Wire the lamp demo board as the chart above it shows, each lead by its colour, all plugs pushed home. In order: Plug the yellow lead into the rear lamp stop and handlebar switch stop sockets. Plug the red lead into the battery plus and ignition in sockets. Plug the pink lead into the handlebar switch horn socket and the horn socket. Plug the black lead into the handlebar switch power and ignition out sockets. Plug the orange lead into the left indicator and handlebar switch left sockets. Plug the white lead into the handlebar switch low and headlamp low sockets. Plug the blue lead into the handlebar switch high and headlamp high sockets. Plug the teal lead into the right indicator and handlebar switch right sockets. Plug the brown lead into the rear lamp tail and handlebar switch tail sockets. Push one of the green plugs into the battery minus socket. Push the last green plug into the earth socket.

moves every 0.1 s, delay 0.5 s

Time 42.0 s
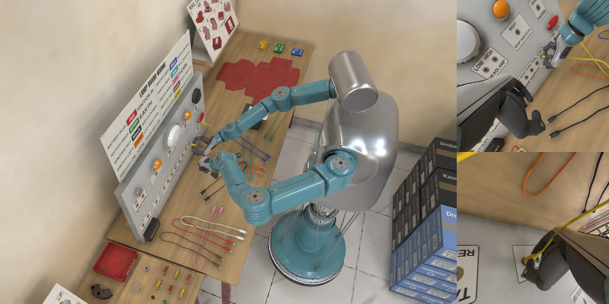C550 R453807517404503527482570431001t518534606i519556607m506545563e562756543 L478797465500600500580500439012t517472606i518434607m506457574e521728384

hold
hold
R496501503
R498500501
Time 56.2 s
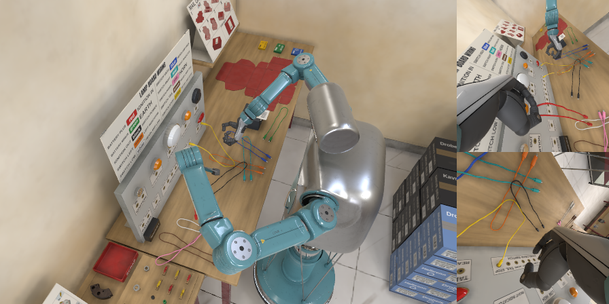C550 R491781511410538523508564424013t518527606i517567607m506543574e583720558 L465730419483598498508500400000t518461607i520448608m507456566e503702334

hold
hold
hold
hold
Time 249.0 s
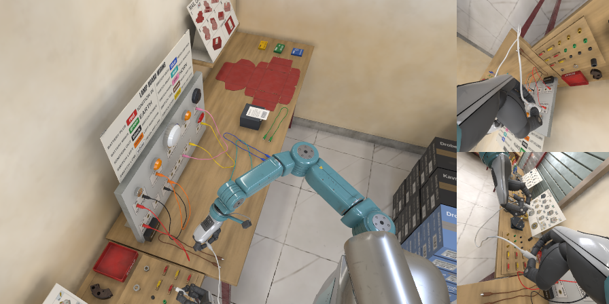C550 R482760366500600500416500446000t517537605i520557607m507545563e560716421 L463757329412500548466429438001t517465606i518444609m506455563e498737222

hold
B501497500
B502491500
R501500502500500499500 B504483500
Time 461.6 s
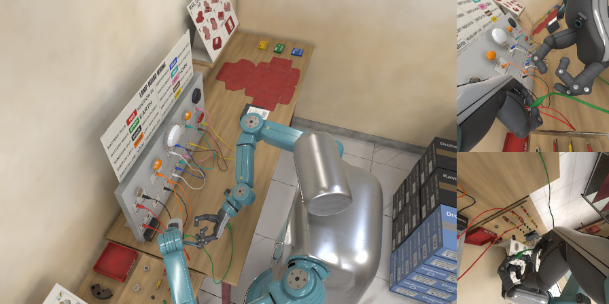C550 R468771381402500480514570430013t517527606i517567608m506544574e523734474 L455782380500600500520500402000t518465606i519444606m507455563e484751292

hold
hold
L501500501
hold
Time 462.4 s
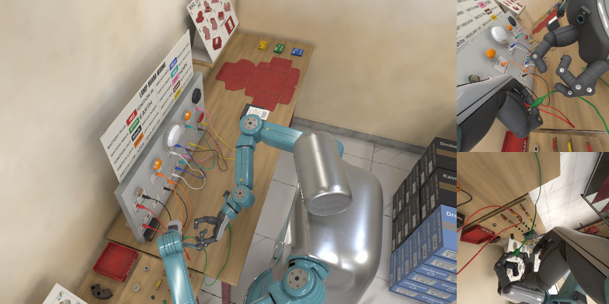C550 R468771381402500480514571431013t517527606i517567608m506544574e523734474 L455782380500600500520500402000t518465606i519444606m507455563e484751292

R480518498499497504500
R480516497499497505500
R483511497500498503500
R486505498 Lt501487493
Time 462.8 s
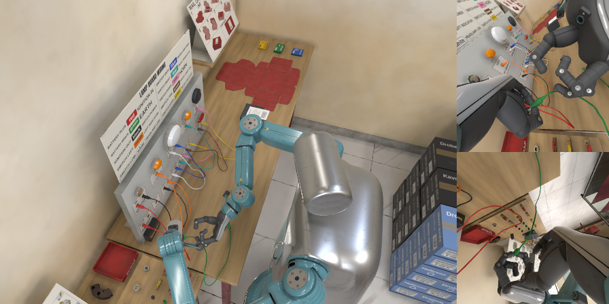C550 R467772381402499480514570430013t517527606i517567608m506544574e523735474 L455782380500600500520500402000t518465606i519444606m507455563e484751292

R492501498
hold
hold
R500500501
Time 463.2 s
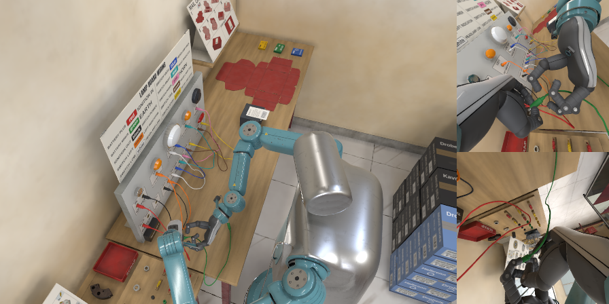C550 R459779380403493476513570430013t517527606i517567608m506544574e523742472 L455782380500600500520500402000t518465606i519444606m507455563e484751292

hold
hold
Rt500501500i500498500
Rt500505500i500495500
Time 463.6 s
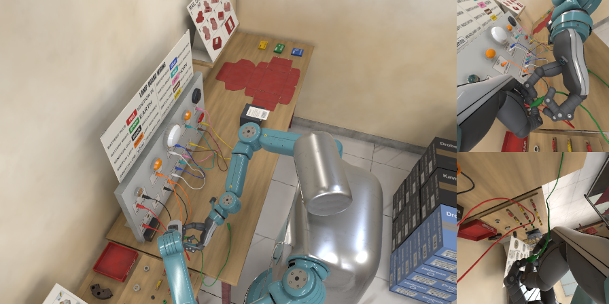C550 R457779379403493476513570430013t517527606i517567608m506544574e522742470 L455782380500600500520500402000t518464606i519444606m507455563e484751292

Ri501495500
Ri501494500
Ri501494500
Rt500501500i500494500
Rt500502500i500494500
Rt501503500i501494499
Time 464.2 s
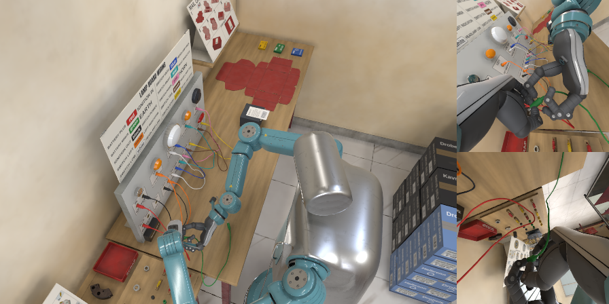C550 R457779379403493476513571430008t517530606i518563608m506543574e522742471 L455782380500600500520500402000t518464606i519444606m507455563e484751292

Rt501502499i501497498
Rt501510495i502489493m500500498
Rt502517490i503483488m500500497
Rt502520489i504481487m500500497
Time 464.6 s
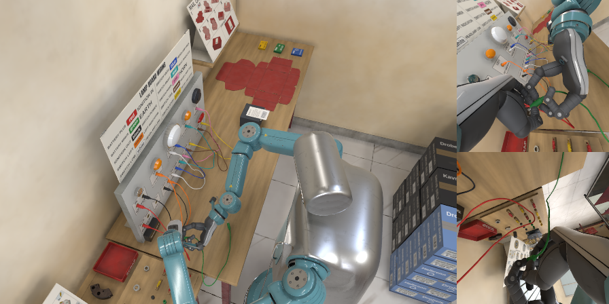C550 R457779379403493476513571430003t517533607i518557609m506543574e522742471 L455782380500600500520500402000t518464606i519444606m507455563e484751292

Rm500500497
Rt502520488m500500497
Ri504480486m500500497
Rm500500497
hold
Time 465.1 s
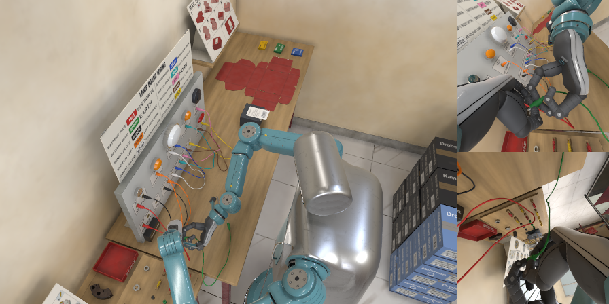C550 R457779379403493476513570430001t518534606i519556608m506543572e522742471 L455782380500600500520500402000t518464606i519444606m507455563e484751292

Rm500500497 Lt500488494i502511493
Lt500495498i501505498
Rt503520488m500500497 L500500500t500501500i499500500
Li497499500
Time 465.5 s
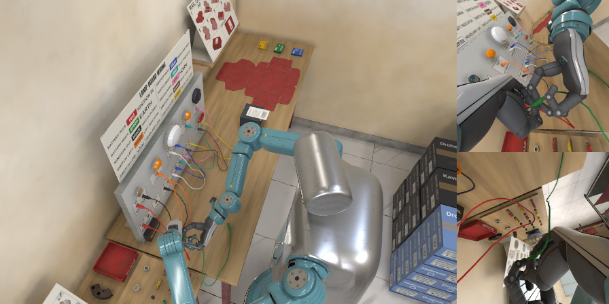C550 R457779379403493476513570430000t518534606i519556609m506544568e522742471 L455782380500600500520500402000t518464606i519444606m507455563e484751292

Lt501502500i499499499
Rm500501499 Lt500503501i499498499
Lt500505500i499495500m500500501
Lt500507501i499492501m500501505
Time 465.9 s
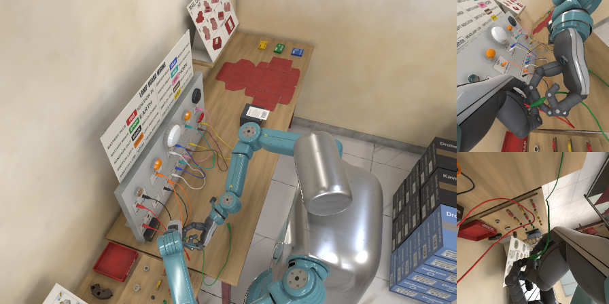C550 R457779379403493476513570430000t517535606i519556609m506544565e522742471 L455782380500600500520500402000t518465606i521444607m507455563e484751292

Lt500504500m500501506
Lm499500506
Li500499500m499500506
Lm500500505
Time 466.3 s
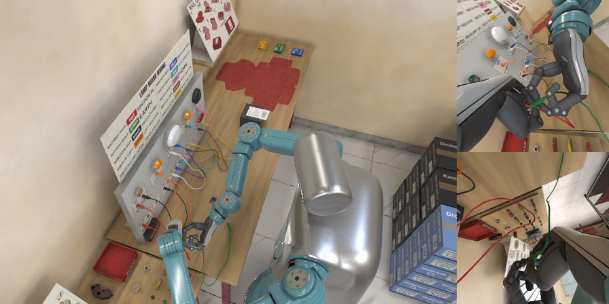C550 R457779379403493476513570430000t517535606i519555609m506544563e522742471 L455782380500600500520500402005t518468607i518441606m507455563e484751292

L500498500
L500489500m500500502
L500478499
L494481492500494500500
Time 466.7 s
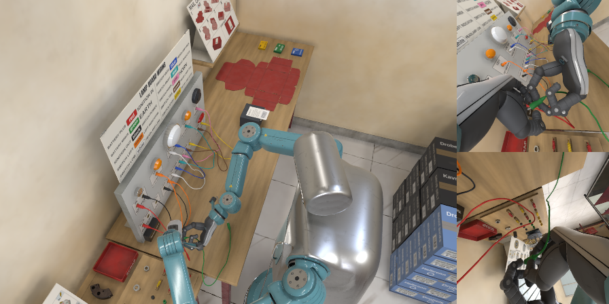C550 R457779379403493476513571430000t517535606i519555609m506545563e522742471 L455782380500600500520500402013t518473607i518434607m506456569e484751292

L485492482500486500500
R503499509500502500500 L480513473500476500500
R507499521500505499500 L478531470500469500500
R509501534500509498500 L481536474500469500500
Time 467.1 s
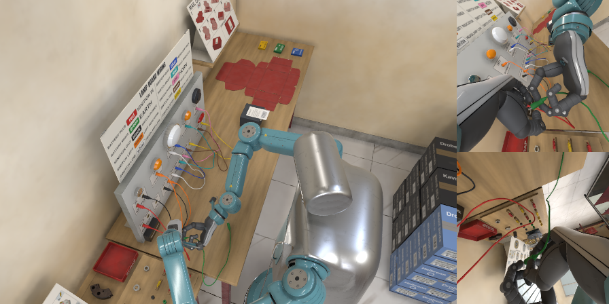C550 R457779379403493476513571430000t517535606i519555609m506545563e522742471 L455779380500600500520500402013t518473607i518434607m506456574e483750292

R507504542500513497500 L484531479501473500500
R495515541500516497500 L490519487500483500500
R480528535500517497500 L496508494500493501500
R468536526500516497500 L499502499
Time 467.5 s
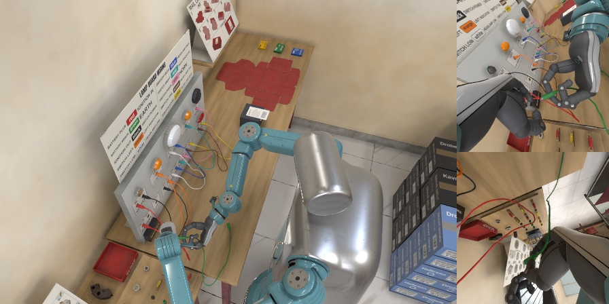C550 R457779382403493478511571430000t517535606i519555609m506545563e524742474 L448780371500600500545500411013t518473607i518434607m506456574e487750285

R463538518500516497500e491519477 L500500500
R461538513500516496500
R459536512500515496500
R460529512499512497500
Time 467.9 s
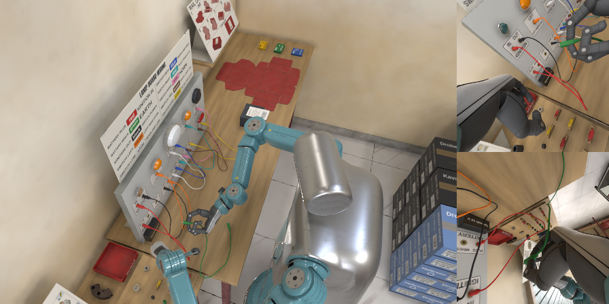C550 R457784399400498497500570429000t517535606i519555609m506545563e529746479 L443790364500600500572500430013t518473607i518434607m506456574e491753282

R462520512499509498500
R468511510
R476505508
R486501505500500500500
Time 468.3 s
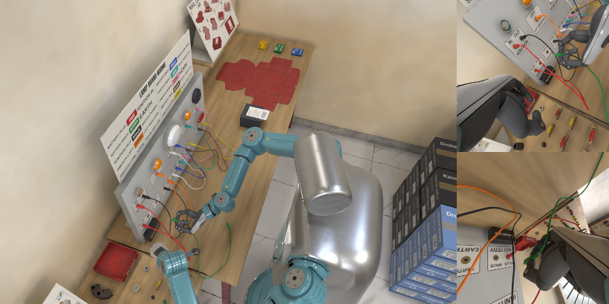C550 R441800408402503521487571430000t517535606i519555609m506545563e525754468 L442791364499600501572501431013t518473607i518434607m506456574e491753281

R494499501
hold
hold
hold
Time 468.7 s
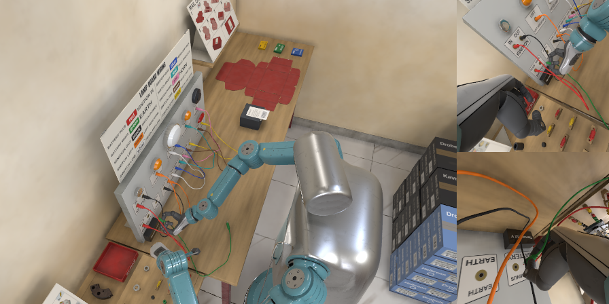C550 R426808414405505532481570432000t517535606i519555609m506545563e522757458 L442791364499600500572501430013t518473607i518434607m506456574e491753281

hold
R497500501500499499500
R493501502
R493501503500499499500
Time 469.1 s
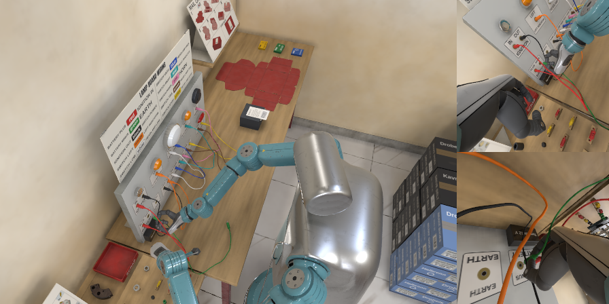C550 R424808415405505532481570432000t517535606i519555609m506545563e522756457 L443791364499600501572501430013t518473607i518434607m506456574e491753281

R494501502
R495500502
R496500501
R496500502
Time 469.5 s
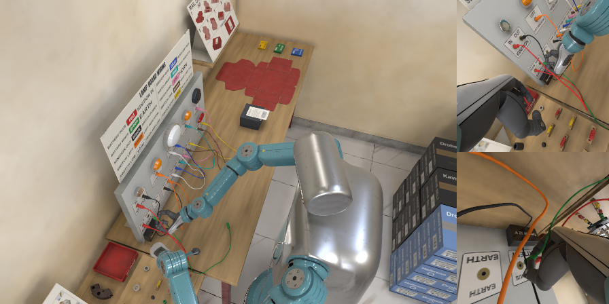C550 R423808415405506531482571432000t517535606i519555609m506545563e521756457 L443791364499600501572501430013t518473607i518434607m506456574e491753281

R495500502
R495500502
R495500503
R494500504
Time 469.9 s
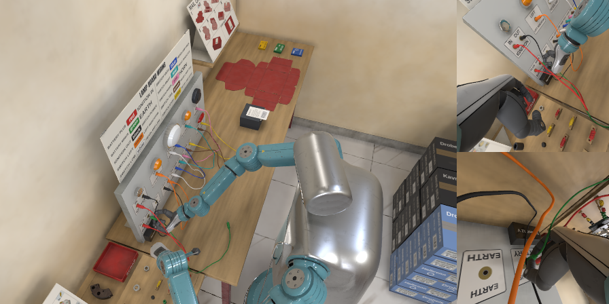C550 R420808416405506530483571431000t517535606i519556609m506545563e521755455 L443791364499600500572501430013t518473607i518434607m506456574e491753281

R492500505
R492500505500500500500
R491501505
R490501506
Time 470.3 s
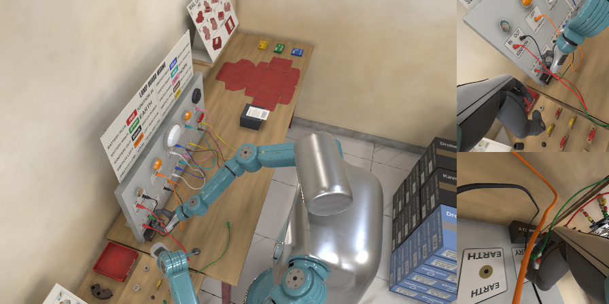C550 R419808416405506530483571431000t517535606i519556609m506545563e520755454 L443790364499600501572501430013t518473607i518434607m506456574e491753281

R489501507
hold
hold
hold
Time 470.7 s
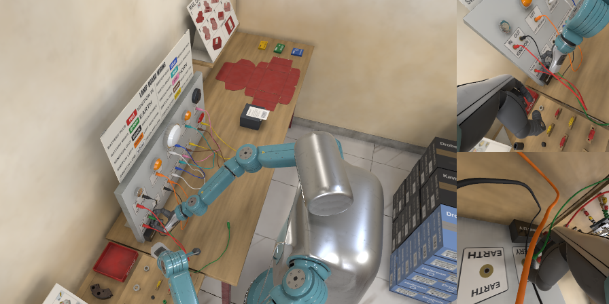C550 R418808416405506530483570431000t517535605i519556609m506545563e520755453 L443790364499600501572501430013t518473607i518434607m506456574e491753281

hold
R496501503
R499501501
R500501500
